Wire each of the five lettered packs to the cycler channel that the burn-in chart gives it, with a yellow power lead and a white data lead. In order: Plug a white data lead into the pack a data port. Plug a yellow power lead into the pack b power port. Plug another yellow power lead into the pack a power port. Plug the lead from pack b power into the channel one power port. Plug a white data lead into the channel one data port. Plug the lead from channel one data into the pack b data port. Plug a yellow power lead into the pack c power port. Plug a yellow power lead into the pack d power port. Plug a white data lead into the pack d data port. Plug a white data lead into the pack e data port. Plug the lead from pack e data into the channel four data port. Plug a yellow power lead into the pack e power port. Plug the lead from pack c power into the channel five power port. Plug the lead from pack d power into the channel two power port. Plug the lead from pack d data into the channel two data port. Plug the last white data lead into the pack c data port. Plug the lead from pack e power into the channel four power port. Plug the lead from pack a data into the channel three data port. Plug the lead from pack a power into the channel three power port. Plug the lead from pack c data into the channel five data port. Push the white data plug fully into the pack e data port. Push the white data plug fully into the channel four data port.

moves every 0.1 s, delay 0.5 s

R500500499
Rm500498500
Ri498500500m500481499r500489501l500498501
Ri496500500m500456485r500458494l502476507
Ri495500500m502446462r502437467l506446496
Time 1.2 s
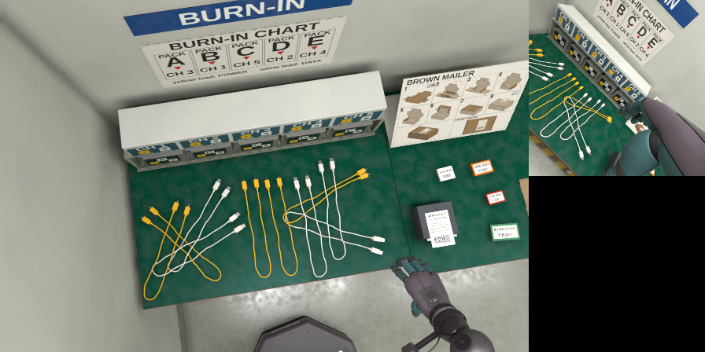C579 R583775240500600500464500593096t515488623i521606624m504606625r487607622l472604602e544724145

Rm502461457r503452448l507440467
Ri498500500m502484471l505464455
Rl501491467
Rm500499494l500501486
Rm500500495r500500498l500501496
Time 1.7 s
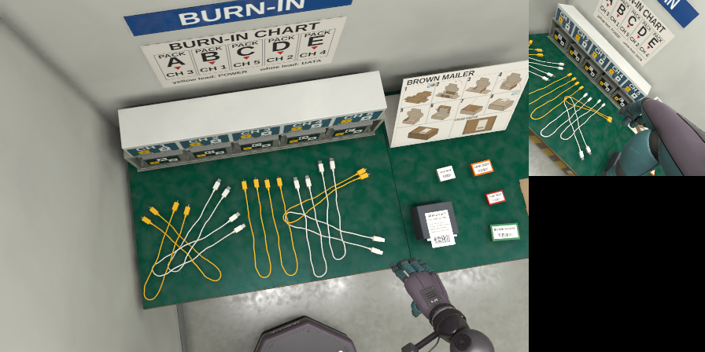C579 R583775240500600500464500593085t515488623i518605624m504570616r487574619l473587608e544724145

Rr500500496l500501497 B504501498
Rr500500498 B515504491
Rr500500498 B529507482
B542510474
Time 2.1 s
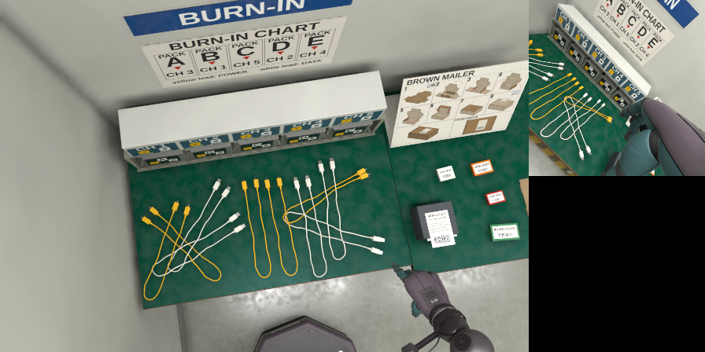C579 R583775240500600500464500593071t515488623i515605624m506543578r490540571l479538564e544724145

B551513469
B557514466
B558514465
B555513466
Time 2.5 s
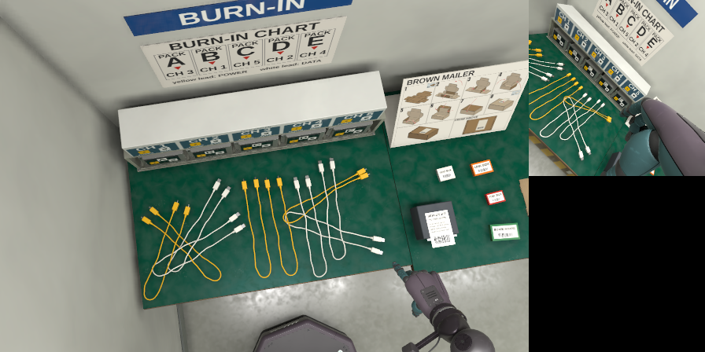C579 R583775242500600500466500594072t515488623i515606624m506543574r490540568l478539560e541724150

B548511471
B537509477
B524506485
hold
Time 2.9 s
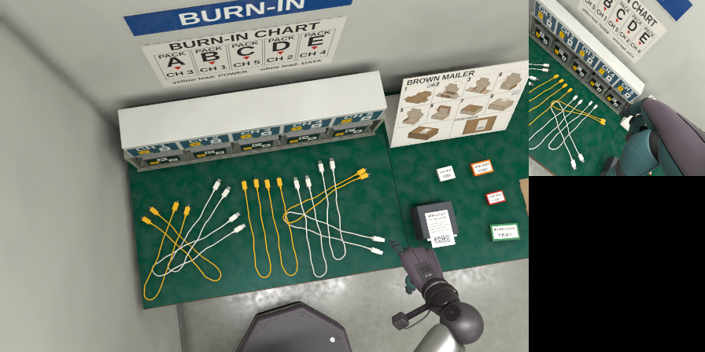C579 R580775258500600500475500597072t515488623i515606624m506543574r490540567l478539560e530724171

hold
hold
hold
hold
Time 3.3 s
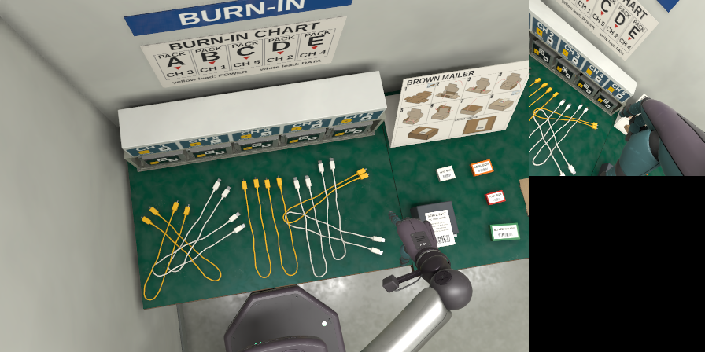C579 R580775272500600500483500598072t515488623i515606624m506543574r490540567l478539560e524724186

hold
hold
hold
R500497499
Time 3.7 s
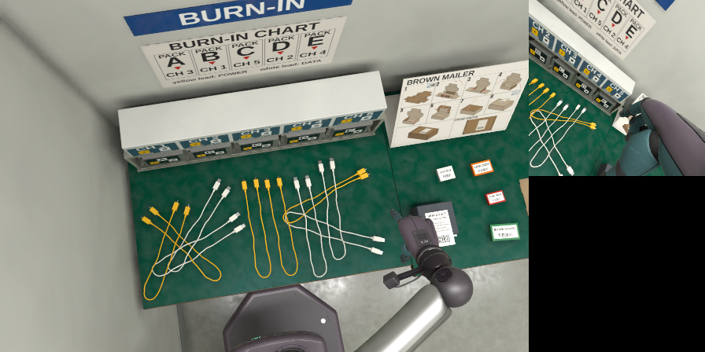C579 R581775271500600500483500599072t515488623i515606624m506543574r490540567l478539560e524724186

R500491499e500491500
R500483499e500482500
R500478500e500476500
R500481500e500479500
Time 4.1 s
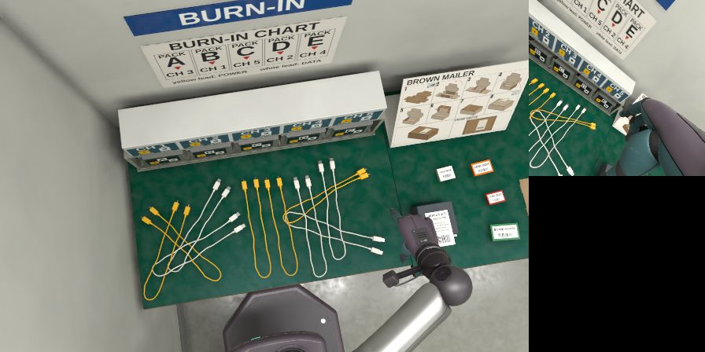C579 R580775272500600500483500599072t515488623i515606624m506543574r490540567l478539560e524724186

R500488499
R500495499
hold
hold
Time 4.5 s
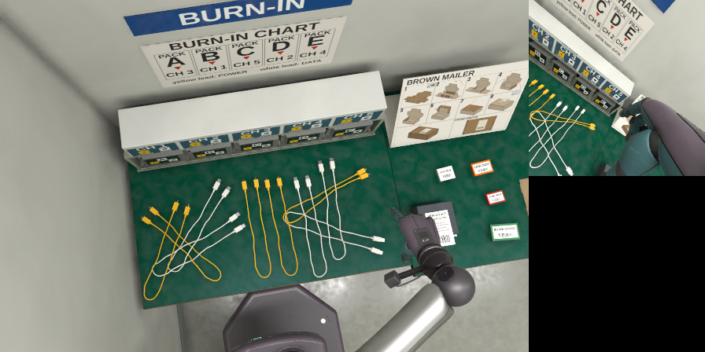C579 R580770272500600500483500599072t515488623i515606624m506543574r490540567l478539560e524719186

hold
R492507500t500510502i500490502
R482516501499499501500t500512502i500489502
R470527503499498503500t500514501i500486501
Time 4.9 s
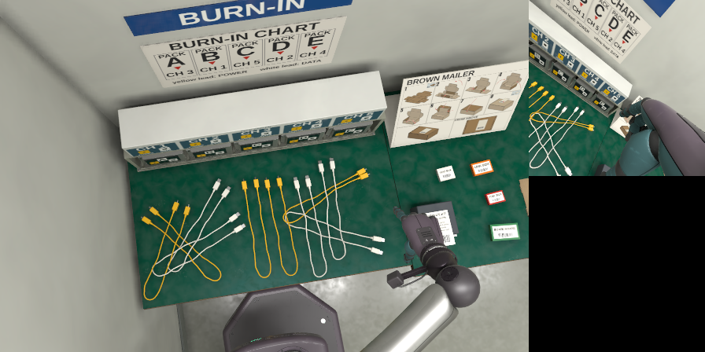C579 R580767272500600500483500599072t515488623i515606624m506543574r490540567l478539560e524716186

R462534504498497503500t500510500i500489500
R455541505498496503500t500508499i500490499
R450545505498494501500t500509499i500490499
R447548505499492500500t500510500i500488500
R445549505499490499500t500511500i500488500
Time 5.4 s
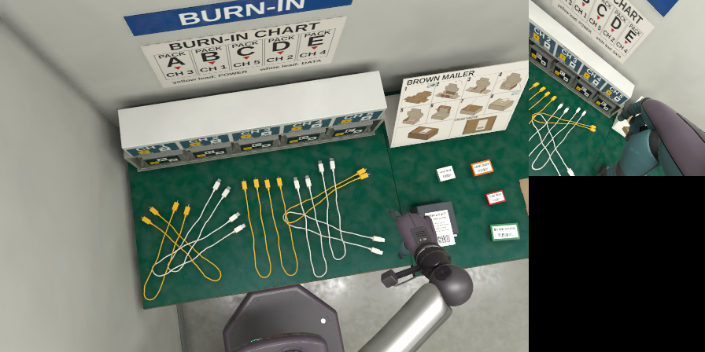C579 R575772273499600499482501598053t515500625i515593626m506543574r490540567l478539560e522716184

R445549505500489498500t500510500i500488500
R446549505501489497500t500509500i500495500
R446549505502489496500t500508500i500496500
R445549505503489495500t501510498i501488497m500500499r500501498l501500499
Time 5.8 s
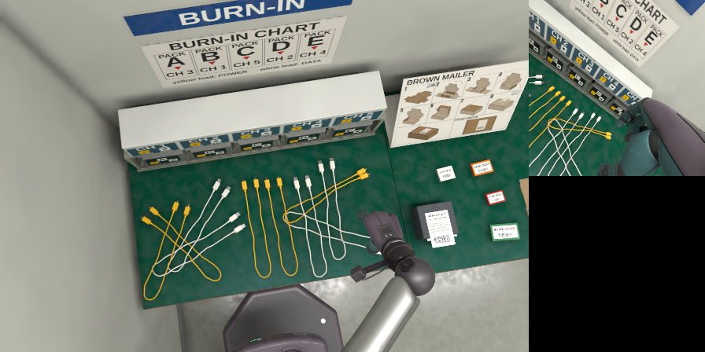C579 R558788275497600497475503597034t515512624i515578625m506543574r490540567l478539560e520716181

R445548504505489493500t500503500i500498500m500500501r500500499l501500500
R445548504507490492500t501513497i502488497m500500499r500500499l500500499
R445549503508491490500t499498500i499504501m500500501r500500501l500500501
R446547504509492490500t499496501i498505501
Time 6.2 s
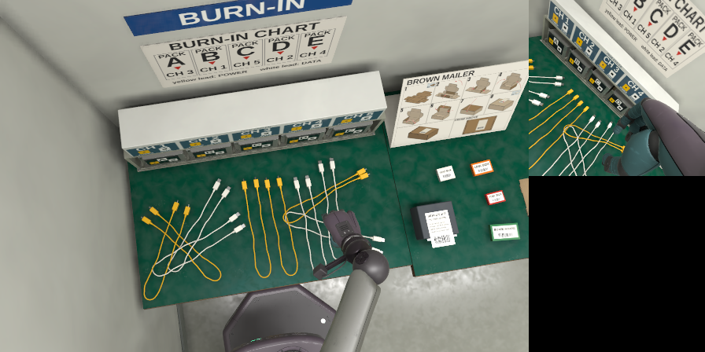C579 R538806277501600497463503593017t515524625i515569625m506543574r490540567l478539560e520716181

R457538502508494491500i498508502
R470527501506496493500
R479519500504497494500e516504522
R481517500504498495500e525506524
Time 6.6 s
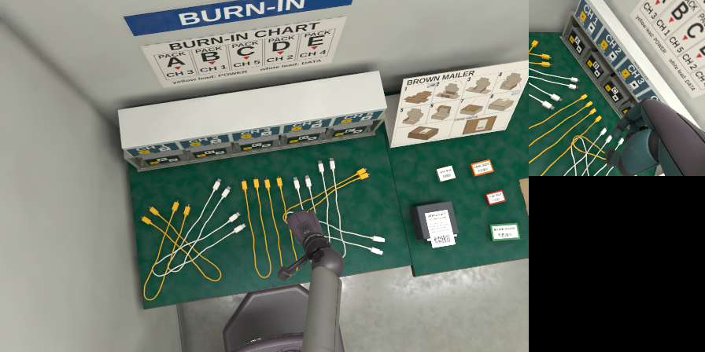C579 R519823279510599504451501587002t516534623i517559624m506543573r490540566l479539559e521716186

R481515502504498495500e528508527
R477518502505498495500e526512536
R465529503507497491500e520521559
R453540503510496488500
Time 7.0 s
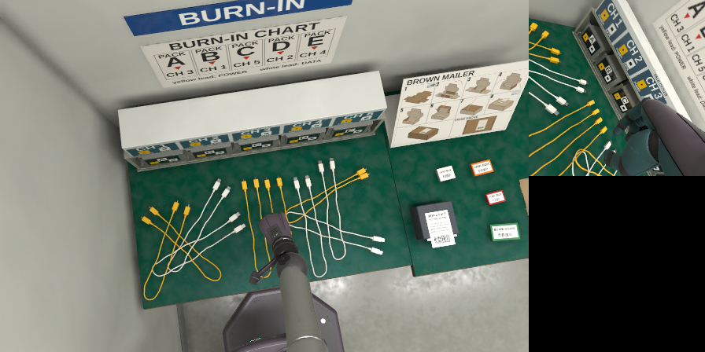C579 R506835280520597512446500584013t515527624i515566625m506543574r490540567l479539560e524717196

R445548504511496486500
R443550504512497485500
R444551503512497485500
R446550503511497486500e434565566
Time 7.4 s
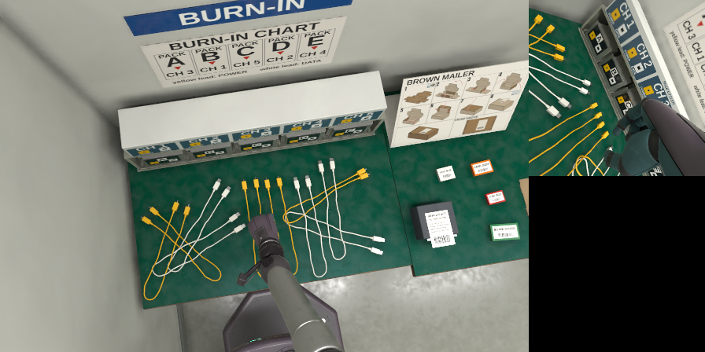C579 R498842281527594518444500583013t515527624i515566625m506543574r490540567l479539560e533721209

R453549503509498488500e436563549
R464546505507499490500e445557534
R481540506505499493500e462545523
R495530506503499496500
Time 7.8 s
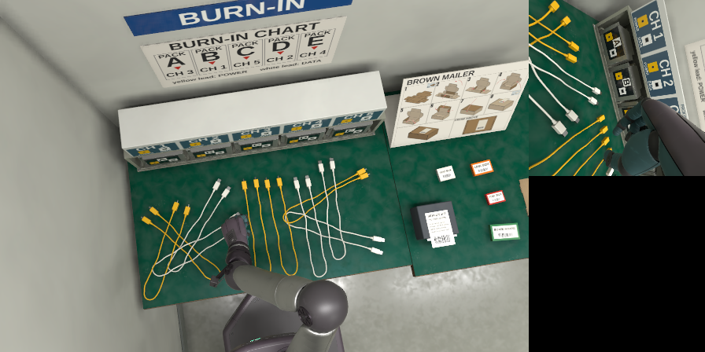C579 R479860283542585532440499580013t515527624i515566625m506543574r490540567l479539560e523739241

R502517504
R503507502
hold
hold
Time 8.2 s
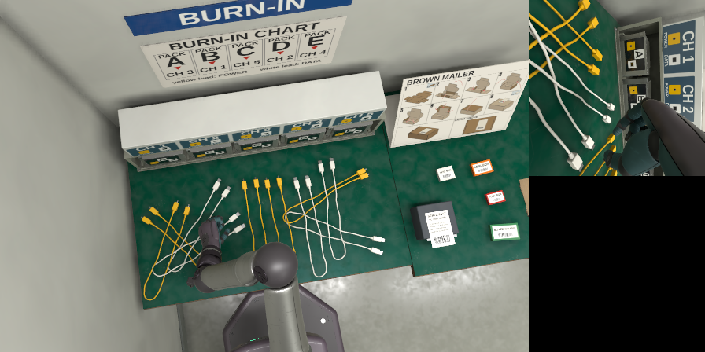C579 R465876285552576540439501579013t515527624i515566625m506543574r490540567l479539560e503760256

hold
hold
hold
R502498499
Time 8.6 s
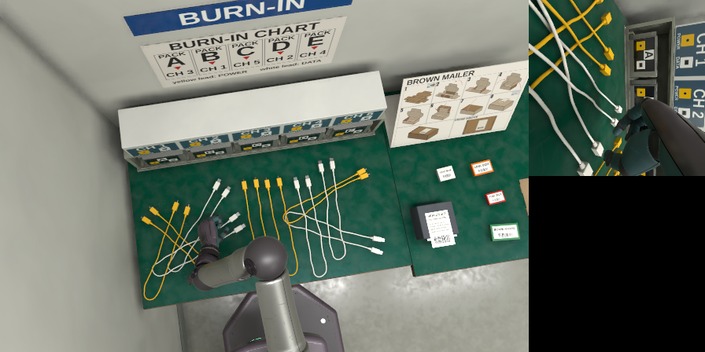C579 R465881287553574541438500579013t515527624i515566625m506543574r490540567l479539560e501764258

hold
hold
R501499499
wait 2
R505506503501501500500
R510513506
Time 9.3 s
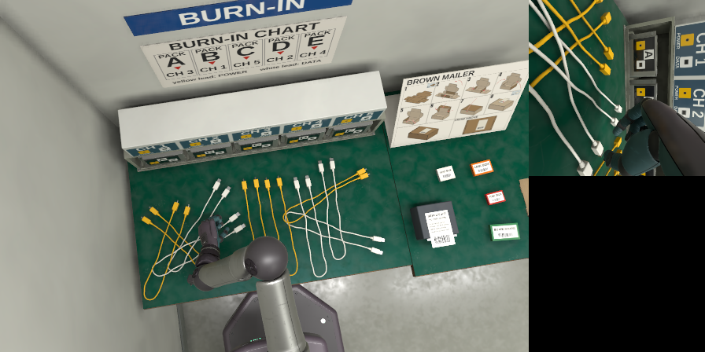C579 R466880287553575541438500579013t515527624i515566625m506543574r490540567l479539560e502764258

R515519509
R516521510t500506500i500495500
R514518509
R511515507t500506500i500494500
Rt500505500i501494500
R504504501t500505500i500499500
Rt501504498i501495498r500500499l500500499
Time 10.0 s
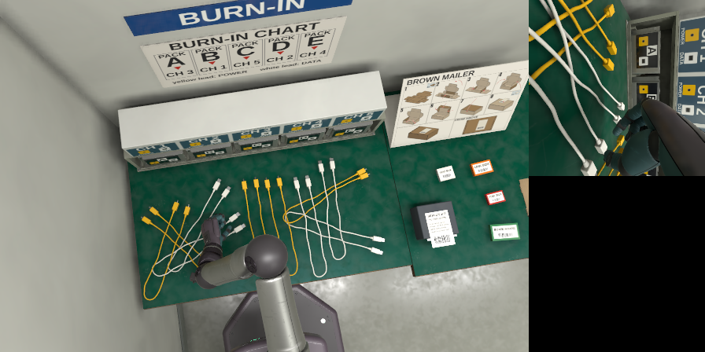C579 R469885289553574541439500579013t515527624i515566626m506543574r490540567l479539560e502768260

Rt501509497i502489496m500500497r500500497l500500498
Rt502514495i503484494l501500497
Rm500500497r500500497
Ri502485495m500500497r500500497l501500497
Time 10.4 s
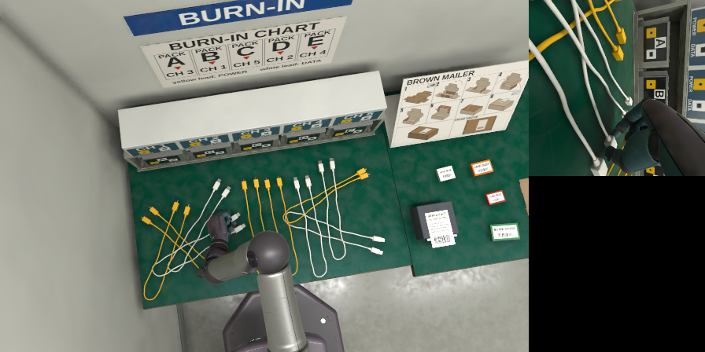C579 R472890291553574541439500579004t515533625i515561626m506543574r490540567l479539560e503771261

Rm500500497r500500497
R501498499m500500497r500500497l500500498
R501490499t502514495m500500497r500500497l500500498e504494498
R500480500e507484494
R498467501500496500500m500500497r500501497l500501498e512471489
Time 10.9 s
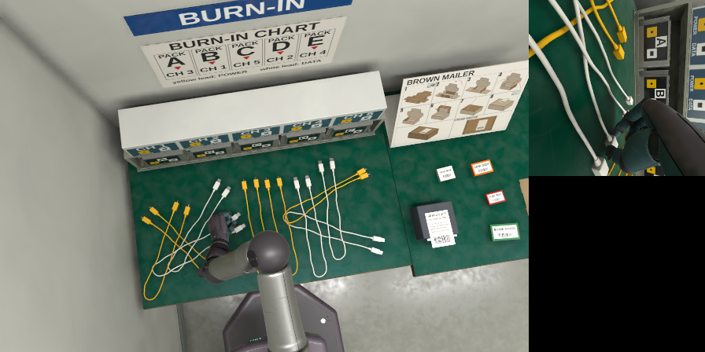C579 R472890292553574541439500579002t515534624i516560625m506543571r490540562l479539556e503771261

R493460504500490500500e514463484
R479462514500481500500m500500497l500501498e514466484
R464471523500474500500m500501498r499501499l500501499e512477488
R454483530500468500500
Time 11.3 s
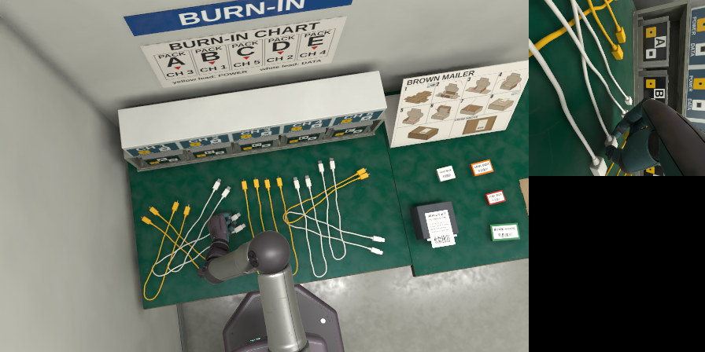C579 R472887292553574541439500579003t515534624i516560625m506544567r491540559l479539554e504769261

R452491532500466500500
R452496533500464501500m500501499r500502499
R452497532500464501500
R452498534500464501500
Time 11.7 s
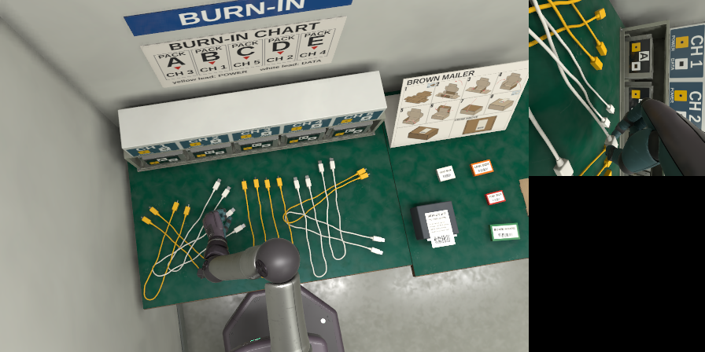C579 R465875296544574550425500566003t515534624i516560625m506544564r490541557l479541551e509758255

R452498535500466501500
R457501536500471501500
R464503535500477501500
R476506531500485500500
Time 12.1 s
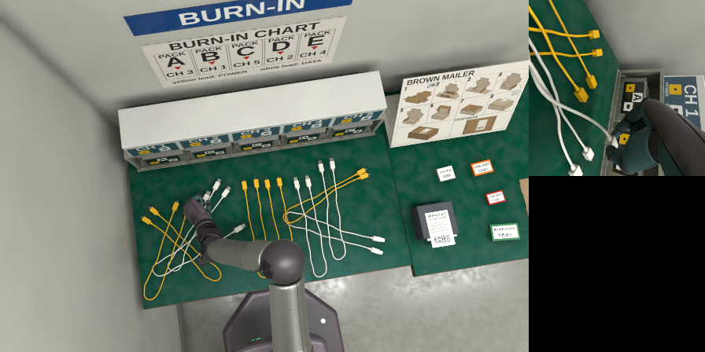C579 R446873308520574564404500529003t515534624i516560625m507545563r490543556l478541551e512759257

R487507526500491501500
R495506516
hold
hold
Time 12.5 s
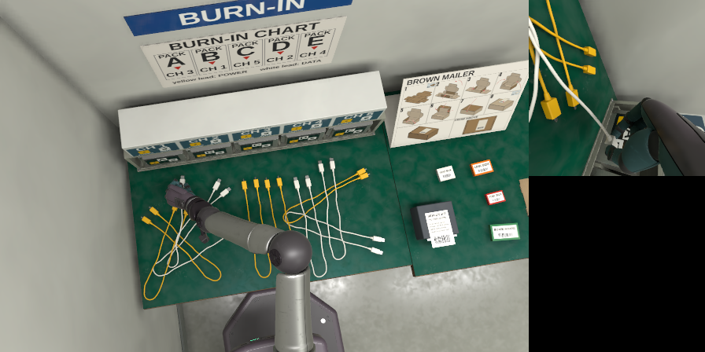C579 R429873321495574567400500492003t515534624i516560625m507545563r490543556l478541551e516771263

hold
hold
hold
hold
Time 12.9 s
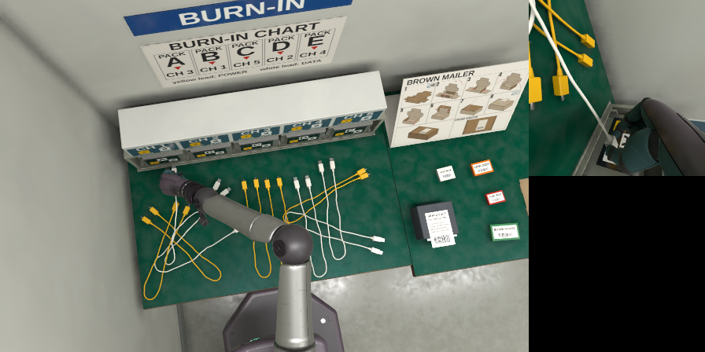C579 R425875328490574566401500485003t515534624i516560625m507545563r490543556l478541551e518780266

R500501502500499500500
R500504505499498500500
R500506507499497500500
R500506506
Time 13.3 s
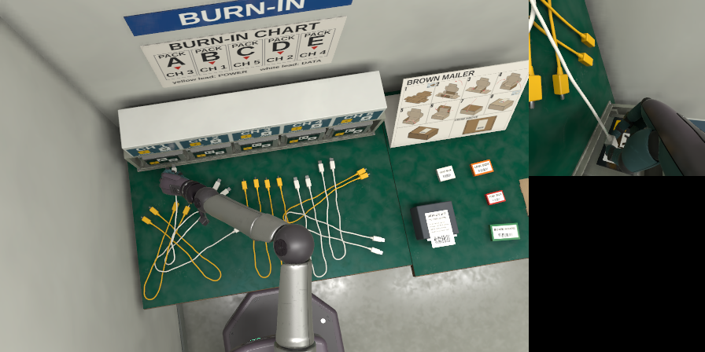C579 R425875328490574566401500485003t515534624i516560625m507545563r490543556l478541551e518780266

R500503506500498500500
R499501506
R500499506
R500499506
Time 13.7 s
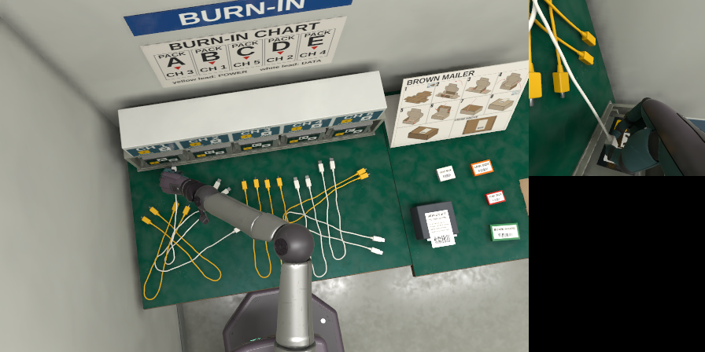C579 R425877330488575565401500483003t515534624i516560625m507545563r490543556l478541551e519783267

R501499507
R501499507
hold
hold
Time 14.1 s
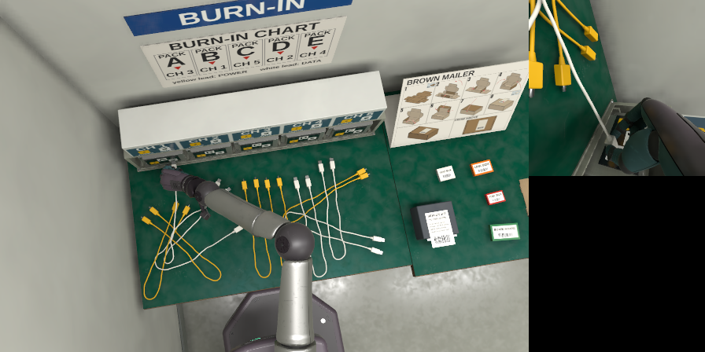C579 R425878332487575565402500481003t515534624i516560625m507545563r490543556l478541551e519786267

hold
hold
R502499502501499499500t501522492i504477491m500499501r500500501
R502499502501498498500t502530487i506470485
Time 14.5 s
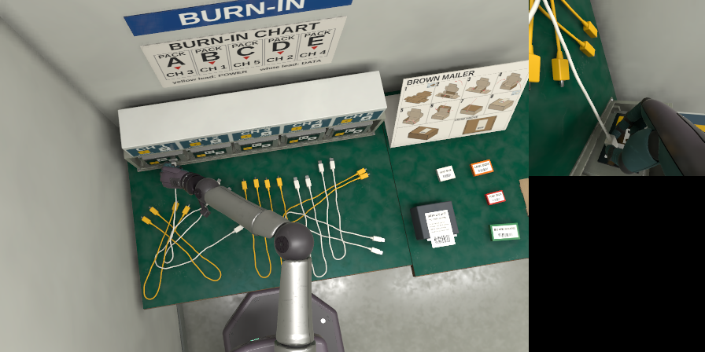C579 R425878334487575565402500481003t516534624i516560625m507545563r490543556l478541551e519787268

R501499503t502530486
R501499505t502530486i503469484r500500499
R502498508m500501499
R502498509500500499500
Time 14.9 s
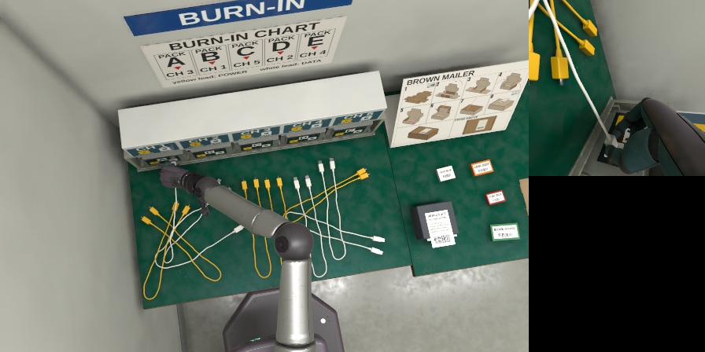C579 R425878334487575565402500481003t516534624i517559626m507545563r490543556l478541551e519787268

R502498510
R502499511501500500500
R502499510
hold
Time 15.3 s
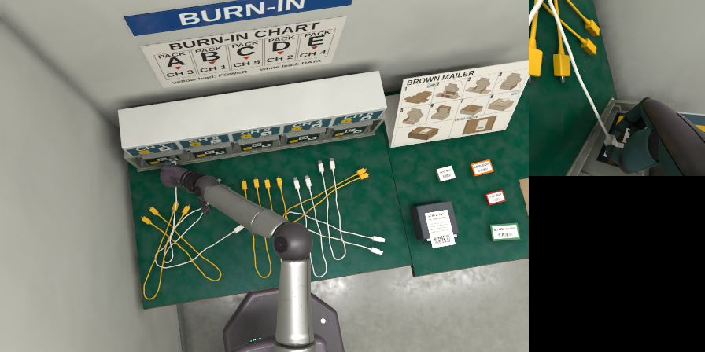C579 R425878335487575565402502479002t516535624i517559625m507545563r490543556l478541551e518788268

hold
hold
R501499503500500500500t500516495i501483494
R501499500t499500500i500499500
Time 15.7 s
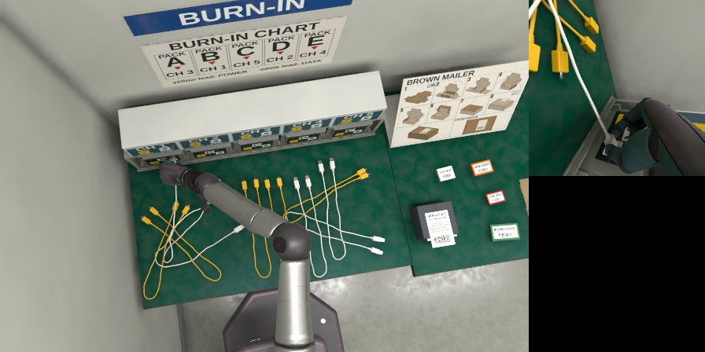C579 R424878336487575564403502478002t517535624i517559625m507545563r490543556l478541551e518789268

R501499500t500498500i500502500
R501498499t500496500i501504500
R503491492501498503500t500494500i500506500m500500502r500499502l500499502
R505482482502497506500t499494500i499505499m500498507r500497503l500499504
R505477469503502510500i499503499m500498507r500498506l500499503
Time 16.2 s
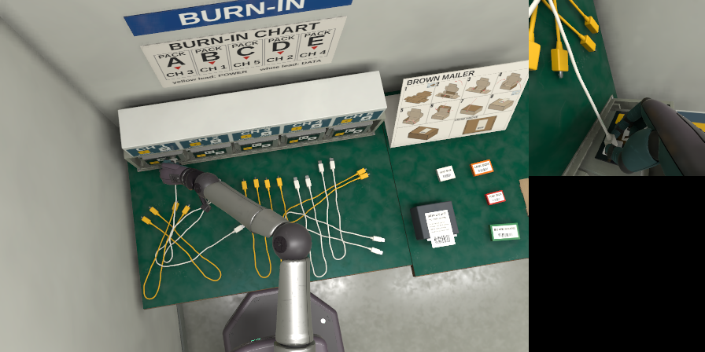C579 R424877336487576564403502477004t517534624i516560626m507545562r490543556l478541551e518789268

R501479458503510513500i499500500m500499507r500499504l501499505e529489496
R495487450502519514500t499500500m500500502e510485496
R492497447500527512500m500500502r500500502l501499504e486483497
R488504442497532506500m500500502r500500502l500500502e456478496
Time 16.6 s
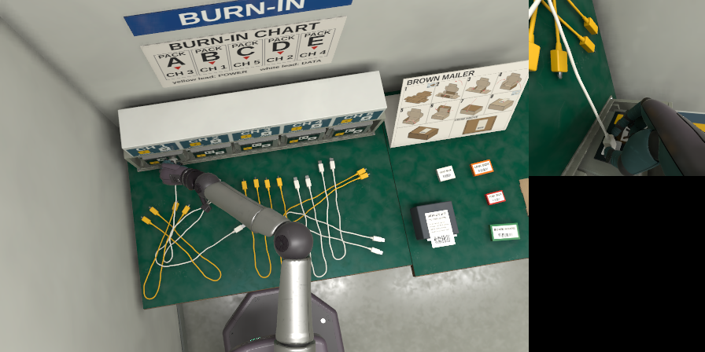C579 R425875334484574565403500476012t516528624i516567626m507545565r490541558l478540553e522788268

R487508439495534499500r500500502e434475492
R488512438495529492500m499500502r500500502e428479489
R490516443495521487500r500500502e434487487
R495521462496514487500e450499490
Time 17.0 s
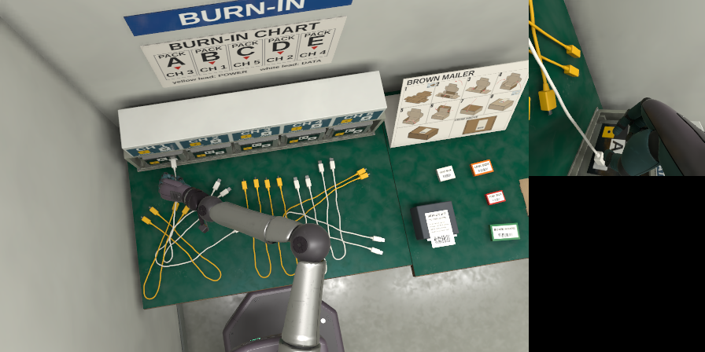C579 R424870319485570570401484495013t515527624i516567626m507543571r490540563l479539558e527783266

R499522483497509489500e465508494
R501517497498505494500
hold
hold
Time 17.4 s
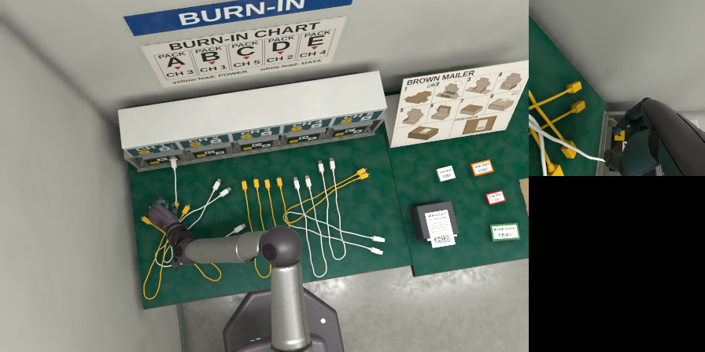C579 R420874297513574566405490530013t515527624i516567626m506543574r490540565l479539559e505776263

hold
R501499499500500500500
hold
R501499501t500504501i500494500
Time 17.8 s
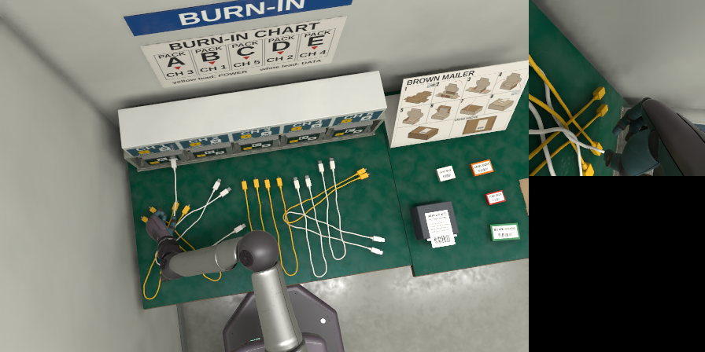C579 R420880293525574562407500538013t515527624i516567626m506543574r490540566l479539559e497778262

R501499505500499500500
R502499508499499500500t500505500i500494500
R503498509499498500500t500506500i501494500
R503498509499498501500t500506500i501494500
R503498509499497501500t500505500i501494500
R503499509499497501500t499506499i500494499
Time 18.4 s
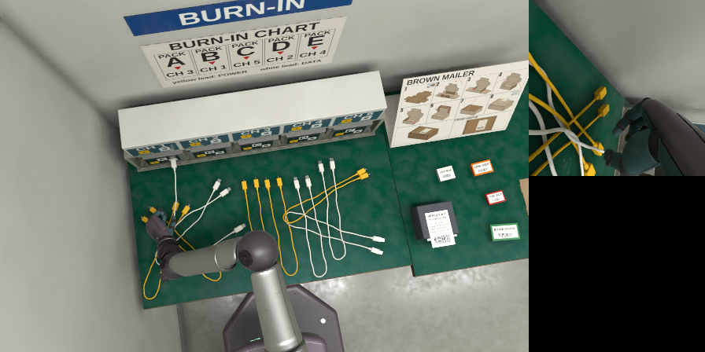C579 R420880294525574562407500538008t515530625i516563626m506543574r490540566l479539559e497778262

R503499509499497501500t499506499i500495499
R503499509499498500500t500505500
R503498509499498500500t501503499i501496499
R503501507t501505498i501493498m501500497r500500497l500500497
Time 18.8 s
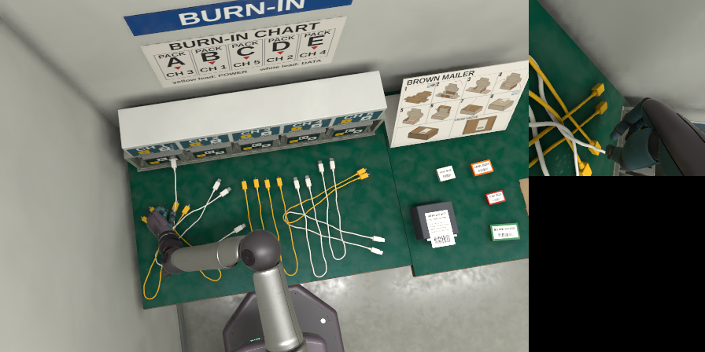C579 R421880297523575562406500535000t515536625i517556626m506543574r490540566l479539559e499777262

R502505504499499501500i501494498
R502511502m500500497r500500497e501512504
R502516501m500500497r500501498l500501498e500517505
R504516499500500500500e501517505
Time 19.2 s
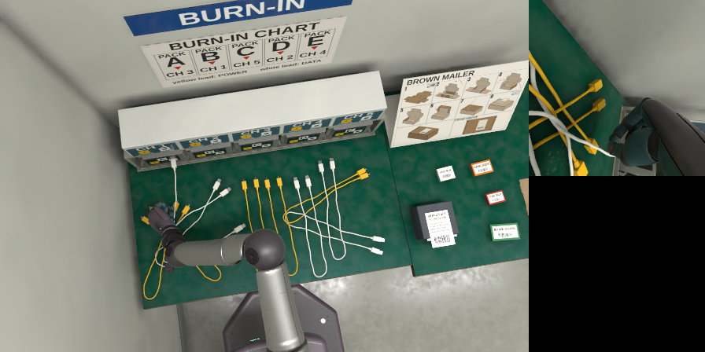C579 R421880301521576561405500532000t515540625i517553626m506543574r490540566l479539559e501777263

R507512496t501509497i502490497
R508507495t501508497i501492497l501500500
Rt501500499i500501499m500500502r500500502l500500501
Rt500492500i498512501m500500505l500500502
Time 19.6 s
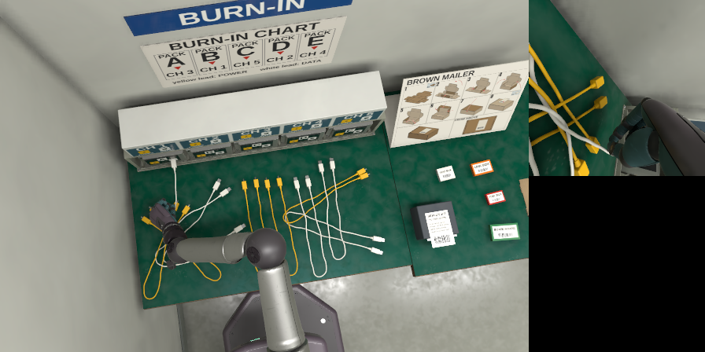C579 R422884302520577561405500532000t515540624i517551625m506543570r490540562l478540556e502780264

Rt501491500i498515500m500500505
R501499499t501490500r499500502l500500502
Rt501492500i499507499
Rt501494500i500503500r500500502
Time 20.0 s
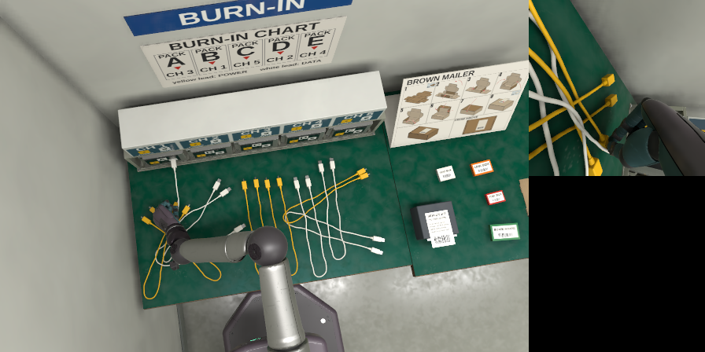C579 R424887301521577561405500532000t514539624i517549625m506543569r490541562l479540556e503783265

Rt501496501i500501501r500499501l500499501
R501500499r500499501
R501503499t501499501l501499501
R501506499
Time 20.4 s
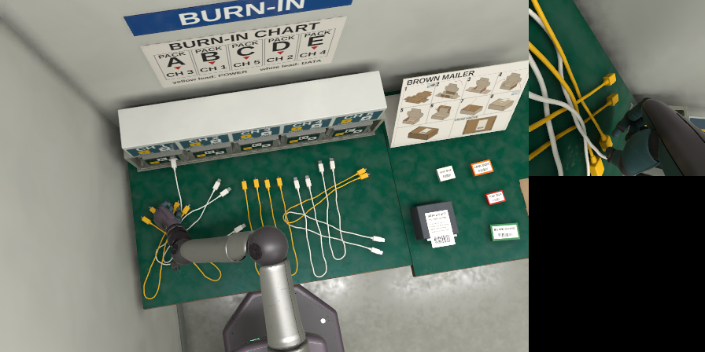C579 R424887301521577561405500532009t515529624i515564625m507543574r490541565l478540558e503783265

R501507499t502500501
R502507499t503500501
Rt505500501
hold
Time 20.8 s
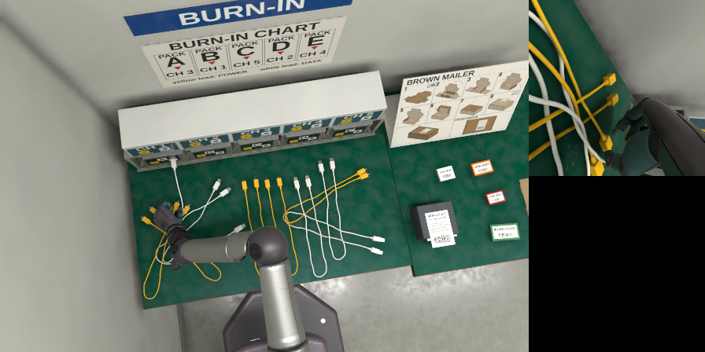C579 R424888301521577561405500532012t514527624i515565626m507543574r490540566l478539559e503783265

Rt507497501
Rt508495501
Rt508494501
Rt508493501
